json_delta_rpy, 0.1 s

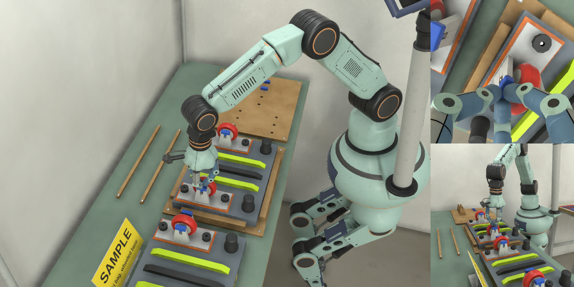R 475 281 124, 0 -1 -100, -21 -98 1, 4, tips 0 -10 147, 9 5 147, -9 5 147. Base. Camera 384 1141 1074, 5 -73 -68, -100 -7 1

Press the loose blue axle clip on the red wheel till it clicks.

{"arm": {"position": {"x": 0.0, "y": 0.0, "z": -0.5}, "grip": 0.00}}
